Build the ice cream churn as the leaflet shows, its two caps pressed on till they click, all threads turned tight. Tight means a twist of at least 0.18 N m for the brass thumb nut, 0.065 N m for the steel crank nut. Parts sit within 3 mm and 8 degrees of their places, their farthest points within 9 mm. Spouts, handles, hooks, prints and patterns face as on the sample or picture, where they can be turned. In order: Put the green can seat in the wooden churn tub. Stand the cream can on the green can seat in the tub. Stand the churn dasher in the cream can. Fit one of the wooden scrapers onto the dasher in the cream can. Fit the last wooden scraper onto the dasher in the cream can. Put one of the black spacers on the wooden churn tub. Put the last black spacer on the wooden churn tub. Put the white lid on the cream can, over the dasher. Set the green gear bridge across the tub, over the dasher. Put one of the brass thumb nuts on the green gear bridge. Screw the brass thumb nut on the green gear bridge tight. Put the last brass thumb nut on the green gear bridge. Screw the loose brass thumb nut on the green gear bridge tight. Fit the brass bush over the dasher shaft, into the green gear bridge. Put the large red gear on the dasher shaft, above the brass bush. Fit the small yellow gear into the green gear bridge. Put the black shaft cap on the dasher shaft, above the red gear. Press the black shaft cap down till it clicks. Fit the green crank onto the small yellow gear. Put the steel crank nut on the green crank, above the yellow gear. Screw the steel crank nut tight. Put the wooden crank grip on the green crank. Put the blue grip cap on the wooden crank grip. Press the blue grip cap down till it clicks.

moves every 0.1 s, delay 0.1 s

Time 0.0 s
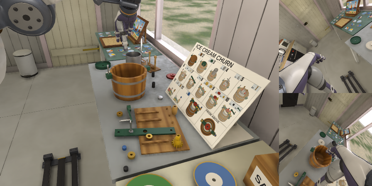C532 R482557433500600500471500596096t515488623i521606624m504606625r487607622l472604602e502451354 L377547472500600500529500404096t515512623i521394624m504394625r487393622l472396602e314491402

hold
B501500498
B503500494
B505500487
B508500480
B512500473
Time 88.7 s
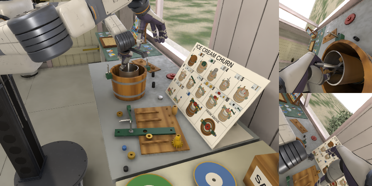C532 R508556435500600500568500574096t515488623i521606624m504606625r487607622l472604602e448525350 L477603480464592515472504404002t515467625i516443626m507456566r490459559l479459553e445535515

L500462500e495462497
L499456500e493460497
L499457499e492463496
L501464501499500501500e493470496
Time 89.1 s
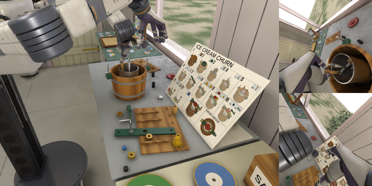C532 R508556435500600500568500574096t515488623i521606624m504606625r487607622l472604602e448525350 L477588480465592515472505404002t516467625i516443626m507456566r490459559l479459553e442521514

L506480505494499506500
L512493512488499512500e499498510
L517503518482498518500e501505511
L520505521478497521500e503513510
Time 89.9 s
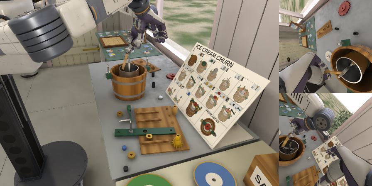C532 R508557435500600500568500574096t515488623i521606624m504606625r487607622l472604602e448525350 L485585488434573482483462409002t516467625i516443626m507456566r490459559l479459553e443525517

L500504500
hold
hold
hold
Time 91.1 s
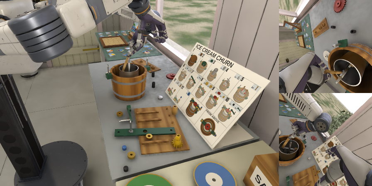C532 R508557435500600500568500574096t515488623i521606624m504606625r487607622l472604602e448525350 L485589489432570481483459410002t516467625i516443626m507456566r490459559l479459553e444529516

L496495493509502492500
L491494489512502488500
L487493485514502486500e497484501
L485494484516502484500e498489499
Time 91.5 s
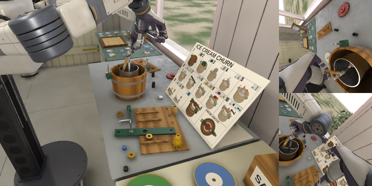C532 R508557435500600500568500574096t515488623i521606624m504606625r487607622l472604602e448525350 L484588486440579491477473406002t516467625i516443626m507456566r490459559l479459553e443526517

L485497484516502485500e498493496
L485499485515502485500
L487500487512501489500
L490501491508501492500t500491497
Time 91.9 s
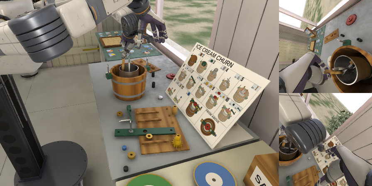C532 R508557435500600500568500574096t515488623i521606624m504606625r487607622l472604602e448525350 L478587481459590511472499404002t516467625i516443626m507456566r490459559l479459553e442522514

L495501496504500496500
hold
hold
hold
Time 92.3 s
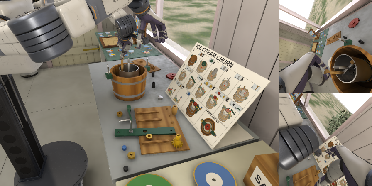C532 R508557435500600500568500574096t515488623i521606624m504606625r487607622l472604602e448525350 L477588480462591515472504404002t515467625i516443626m507456566r490459559l479459553e442521513

hold
L498504499501500499500
L497508499502500498500
L497515499e503512500
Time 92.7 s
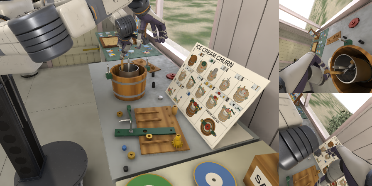C532 R508556435500600500568500574096t515488623i521606624m504606625r487607622l472604602e448525350 L477588480463592515472504404002t515467625i516443626m507456566r490459559l479459553e442521513

L499520500e504517501
L500526500e504523503
L501528500e504525502
L501526500e503523502
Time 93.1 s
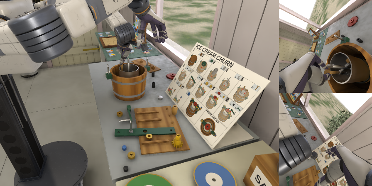C532 R508557435500600500568500574096t515488623i521606624m504606625r487607622l472604602e448525350 L477598479463592516472506404002t515467625i516443626m507456566r490459559l479459553e444529513

L500520501e502519503
L500512500500501499500e501511502
L500506500e501506500
L500501500499500500500
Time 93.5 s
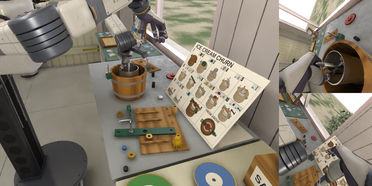C532 R508557435500600500568500574096t515488623i521606624m504606625r487607622l472604602e448525350 L477603480464592516471506404002t515467625i516443626m507456566r490459559l479459553e445534514

L500500501497500501500
L500500502496500501500
L501500502496500501500
L500500501499500500500
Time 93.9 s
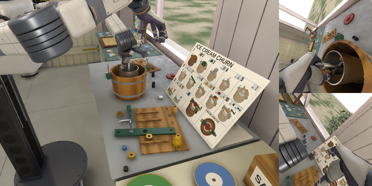C532 R508557435500600500568500574096t515488623i521606624m504606625r487607622l472604602e448525350 L477603480463592513471502404002t515466625i516443626m507456566r490459559l479459553e444535516

L500500499502500499500
L499501497505500499500
L500500498505500499500
L500500499502500500500
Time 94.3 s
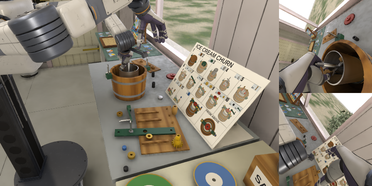C532 R508557435500600500568500574096t515488623i521606624m504606625r487607622l472604602e448525350 L477604479464592516471506404002t515466625i516443626m507456566r490459559l479459553e445535514

L500500501497500500500
L500501502494500501500
L501501503494500502500
L500500501498500501500
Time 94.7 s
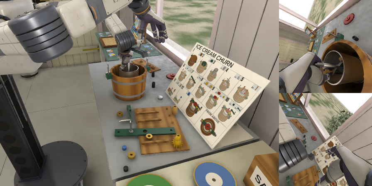C532 R508556435500600500568500574096t515488623i521606624m504606625r487607622l472604602e448525350 L477604480463592512471501404002t515466625i516443626m507456566r490459559l479459553e444535516

L500500499503500499500
L499501497506500498500
L500501497506500498500
L500502499502500500500
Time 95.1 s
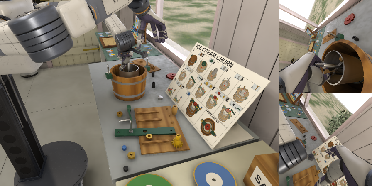C532 R508557435500600500568500574096t515488623i521606624m504606625r487607622l472604602e448525350 L477604479465592516471506404002t514466624i516443626m507456566r490459559l479459553e445535514

L500502501498500501500
hold
L500502501498500501500
Lt502492498
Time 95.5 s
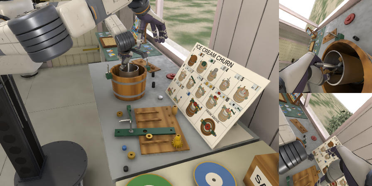C532 R508556435500600500568500574096t515488623i521606624m504606625r487607622l472604602e448525350 L476604480464592515471504404002t514466624i516443626m507456566r490459559l479459553e445535514

L501502500499500500500
hold
hold
L500499500498499501500
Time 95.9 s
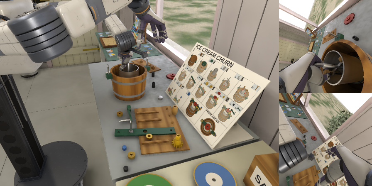C532 R508556435500600500568500574096t515488623i521606624m504606625r487607622l472604602e448525350 L477604480464592514471503404002t514466624i516443626m507456566r490459559l479459553e445535515

L501497500496497501500
L501497501
hold
L499500500499500500500
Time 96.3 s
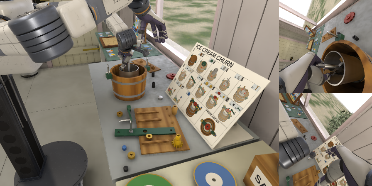C532 R508557435500600500568500574096t515488623i521606624m504606625r487607622l472604602e448525350 L477603480463592510474500403002t515467625i516443626m507456566r490459559l479459553e444535516

L499501500
L500501499501500500500
L500501498505500499500
L499501497507500499500e501495484
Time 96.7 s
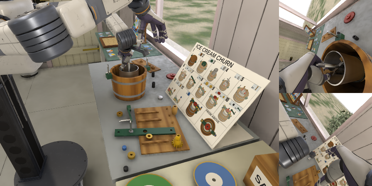C532 R508557435500600500568500574096t515488623i521606624m504606625r487607622l472604602e448525350 L477603480463592511474501403002t515467625i516443626m507456566r490459559l479459553e444535516

L499501497508500498500
L500500499502500499500
L501500501496500501500
L501500504491500502500
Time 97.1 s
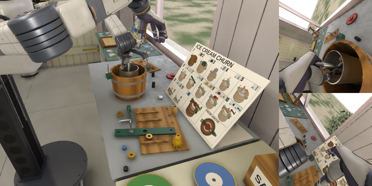C532 R508556435500600500568500574096t515488623i521606624m504606625r487607622l472604602e448525350 L477603479464592515474505404002t515467625i516443626m507456566r490459559l479459553e445534513

L501500505492500502500e498496515
L500500502497500501500e500499504
L500500498504500499500e501501492
L499501494509500498500e502503482
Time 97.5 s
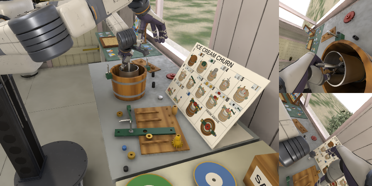C532 R508557436500600500568500574096t515488623i521606624m504606625r487607622l472604602e448525350 L477603480462592509474499403002t515467625i516443626m507456566r490459559l479459553e444533516

L499501495510500497500e501499481
L500501499504500499500e500501494
L501501503496500501500e500506510
L501501505490500503500e499510523
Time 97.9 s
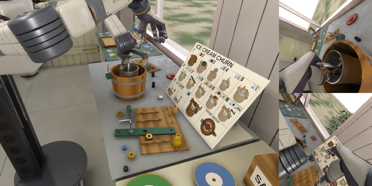C532 R508557435500600500568500574096t515488623i521606624m504606625r487607622l472604602e448525350 L477604479464592517474508404002t515467625i516443626m507456566r490459559l479459553e445534511

L501501505490500502500
L500502501497500501500
L500502498504500499500
L500502496506500499500
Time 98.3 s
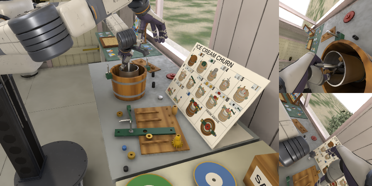C532 R508556436500600500568500574096t515488623i521606624m504606625r487607622l472604602e448525350 L477604480462592509474499403002t515467625i516443626m507456566r490459559l479459553e444536518

hold
hold
L500502501t503491498
hold
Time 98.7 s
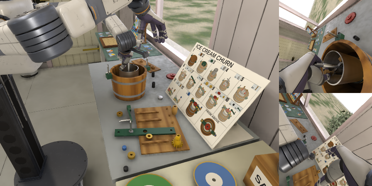C532 R508556435500600500568500574096t515488623i521606624m504606625r487607622l472604602e448525350 L477604479463592513474503404002t514466625i516443626m507456566r490459559l479459553e445537515

hold
L500489499e499485497
L500476500e497473498
L501462500e495463497
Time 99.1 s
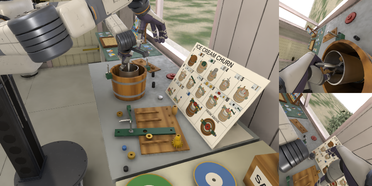C532 R508557435500600500568500574096t515488623i521606624m504606625r487607622l472604602e448525350 L477600480463592513474503404002t516467625i516443626m507456566r490459559l479459553e444532514

L500457500e493461497
L499458500e492463496
L500465501499500501500e492469498
L505480505494499506500e496487505
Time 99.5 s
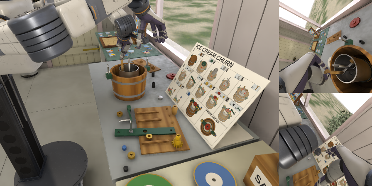C532 R508556435500600500568500574096t515488623i521606624m504606625r487607622l472604602e448525350 L476585480463592513474503404002t516467625i516443626m507456566r490459559l479459553e441518513

R501500500 L511493511488498511500e499500512
L517503518481496518500e501509514
L520505522477495521500e502515513
L519505521478495520500e504520508
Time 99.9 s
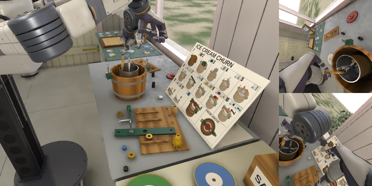C532 R508556435500600500568500574096t515488623i521606624m504606625r487607622l472604602e448525350 L481583484445583492480478405002t516467625i516443626m507456566r490459559l479459553e442520517

L515505516482497516500e504520502
L508505509489499509500e503510498
L503506503
Lt500491498
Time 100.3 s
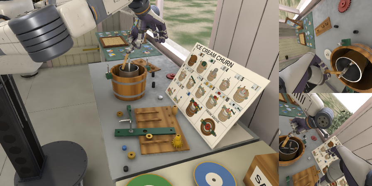C532 R508557435500600500568500574096t515488623i521606624m504606625r487607622l472604602e448525350 L485585488434572477487459409002t516467625i516443626m507456566r490459559l479459553e443525518

L500502500
hold
hold
hold
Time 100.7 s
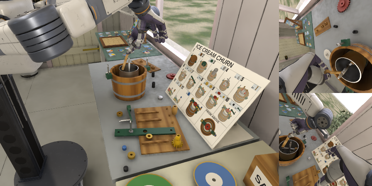C532 R508557435500600500568500574096t515488623i521606624m504606625r487607622l472604602e448525350 L485586488434572477487460409002t515467625i516443626m507456566r490459559l479459553e443525518

L500505501500498502500
L500509503500497504500
L500511503
L500508501
L500505500
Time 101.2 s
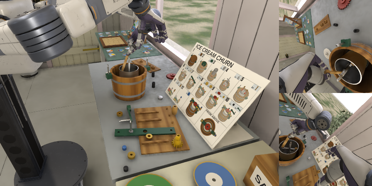C532 R508557435500600500568500574096t515488623i521606624m504606625r487607622l472604602e448525350 L485588489432569476491459409002t515467625i516443626m507456566r490459559l479459553e444529517

L501503501
L502500500502500498500
L501498498504501496500
L496495492509502493500e498491500
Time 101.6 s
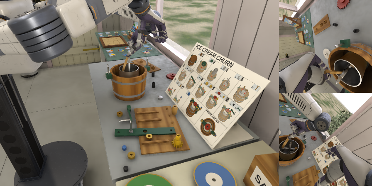C532 R508556435500600500568500574096t515488623i521606624m504606625r487607622l472604602e448525350 L485589489433571477490461409002t515467625i516443626m507456566r490459559l479459553e444528516

L491494488513503489500e497486501
L487493484516503486500e498489501
L486494483516503485500e498489498
L485497483516502486500
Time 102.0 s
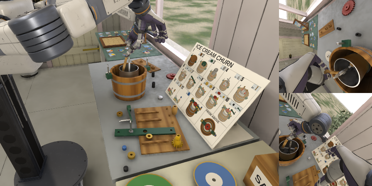C532 R508556435500600500568500574096t515488623i521606624m504606625r487607622l472604602e448525350 L482588485444582492482479404002t515467625i516443626m507456566r490459559l479459553e443524517

L486499484515501486500
L488500487512500489500
L491501491509500493500
L495501496505500497500
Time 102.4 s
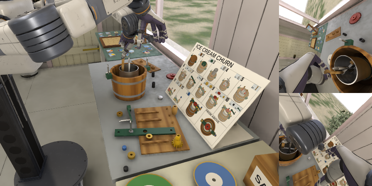C532 R508556435500600500568500574096t515488623i521606624m504606625r487607622l472604602e448525350 L478587480459591508479499402002t515467625i516443626m507456566r490459559l479459553e442521513

hold
hold
hold
L499504498501500499500
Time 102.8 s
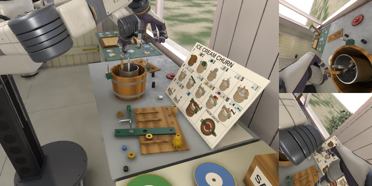C532 R508557435500600500568500574096t515488623i521606624m504606625r487607622l472604602e448525350 L477588480460591511479503402002t515467625i516443626m507456566r490459559l479459553e442521512

L497508497502500498500
L497515498502500498500e503511499
L499520500e504517502
L500526501e505523502
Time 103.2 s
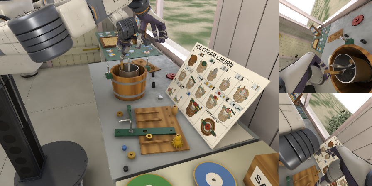C532 R508556435500600500568500574096t515488623i521606624m504606625r487607622l472604602e448525350 L476590479462592513479505402002t515467625i516443626m507456566r490459559l479459553e443522511

L501528501e504525503
L500525500e503522502
L500519500e502519503
L500512500e502511499
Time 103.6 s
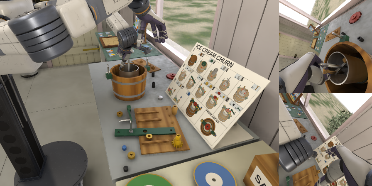C532 R508557435500600500568500574096t515488623i521606624m504606625r487607622l472604602e448525350 L476601479462592513479505402002t515467625i516443626m507456566r490459559l479459553e444533512

L500506500500500499500e501504499
L500502500499500499500e500502503
L500500501497500500500e500504508
L500500502496500501500e500506510
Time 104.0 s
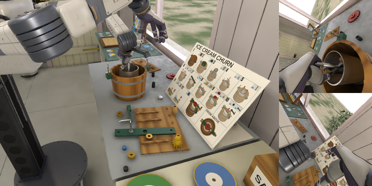C532 R508556435500600500568500574096t515488623i521606624m504606625r487607622l472604602e448525350 L476603479463592512479504402002t515467625i516443626m507456566r490459559l479459553e445534513

L501500503496500501500e500505509
L500500500499500500500e500501502
L500500499502500500500e500497495
L499500497505500499500e500496490
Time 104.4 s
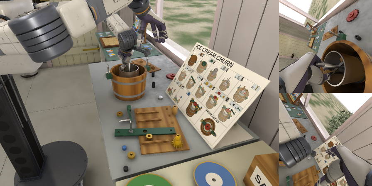C532 R508556435500600500568500574096t515488623i521606624m504606625r487607622l472604602e448525350 L477603480462592509479501402002t515467625i516443626m507456566r490459559l479459553e445535515

L500501498505500499500
L500500499502500500500
L500500502497500501500
L500500503494500501500
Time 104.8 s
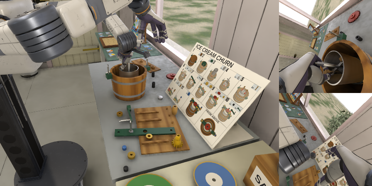C532 R508557435500600500568500574096t515488623i521606624m504606625r487607622l472604602e448525350 L477604479463592513479505402002t515467625i516443626m507456566r490459559l479459553e445535513

L500501503494500501500e499505514
L500500500498500500500
L500500499503500500500e501500493
L500500497506500499500e501494485
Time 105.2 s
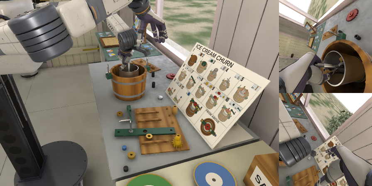C532 R508557435500600500568500574096t515488623i521606624m504606625r487607622l472604602e448525350 L476604480462592508479500402002t515467625i516443626m507456566r490459559l479459553e445536515

L500500497506500499500
L499501498502500499500
L500502501498500500500
hold
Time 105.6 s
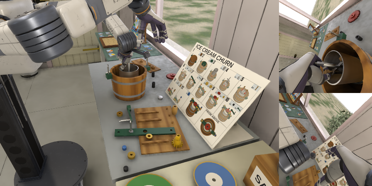C532 R508556435500600500568500574096t515488623i521606624m504606625r487607622l472604602e448525350 L476604479463592513479506402002t515467625i516443626m507456566r490459559l479459553e445535513

hold
L500500501
hold
hold
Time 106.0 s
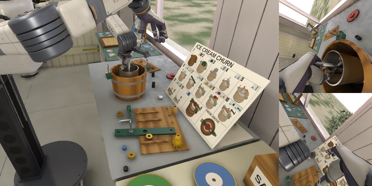C532 R508556435500600500568500574096t515488623i521606624m504606625r487607622l472604602e448525350 L476604479462592511479503402002t515467625i516443626m507456566r490459559l479459553e445535513

L500502500
L501503500499499501500t500493498i501507498
L501503499t500498499i500502499
Lt500501500i500499500
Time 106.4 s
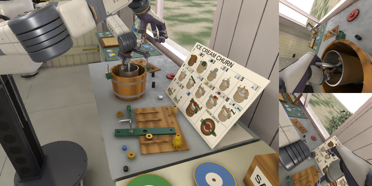C532 R508556435500600500568500574096t515488623i521606624m504606625r487607622l472604602e448525350 L477605479462592510480503402002t515467625i516443626m507456566r490459559l479459553e445535513

Lt500503500i500497500
Lt500505500i499495500
Lt500505499i499493499m500500502r500501503l500501502
Lt500501499i499495499m500499504r500501505l500501504
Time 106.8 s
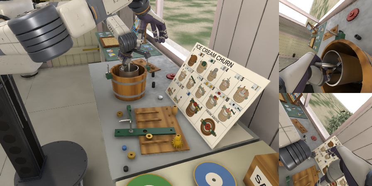C532 R508556435500600500568500574096t515488623i521606624m504606625r487607622l472604602e448525350 L477605479461592510480502402010t515472625i515438626m507456567r490459559l478460554e445536513

Lt500498500i500498500
L500498500m499499503r500500504l501501504
L500489500i500501500l500500502
L500478500m500500502r500500502l500500502e498482500
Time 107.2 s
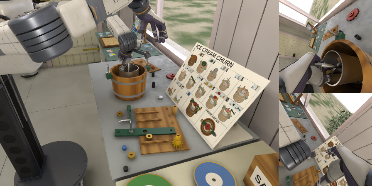C532 R508557435500600500568500574096t515488623i521606624m504606625r487607622l472604602e448525350 L477604479461592510480502402010t515470625i515436626m506455571r490460565l479461559e445535513

L500472500e497475499
L499474500m500500502e497476498
L499484500l501500500e498485498
Lm500501501e499494499
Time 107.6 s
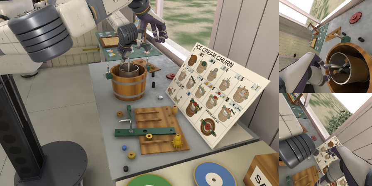C532 R508556435500600500568500574096t515488623i521606624m504606625r487607622l472604602e448525350 L476595479462592510480502402009t515470625i515436626m506455573r490460566l478461560e443527513

Lm500501501
hold
hold
Lt500501500i500498500m500500501
Lt500510501i500488502m499499512
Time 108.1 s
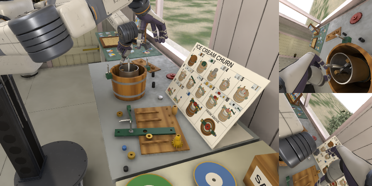C532 R508556435500600500568500574096t515488623i521606624m504606625r487607622l472604602e448525350 L476595479461592510480502402009t515470625i515436626m506456574r490460566l479461560e443527513

Lt500525502i502474502m498487534
Lt500535499i504468499m499458546
Lt500531497i507472497m500446537
Lt500519496i507483497m502453515
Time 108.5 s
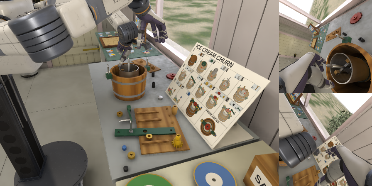C532 R508556435500600500568500574096t515488623i521606624m504606625r487607622l472604602e448525350 L477595479461592510480502402078t515504625i519402626m505420624r490460566l479461560e443527513

Lm502474502
hold
hold
hold
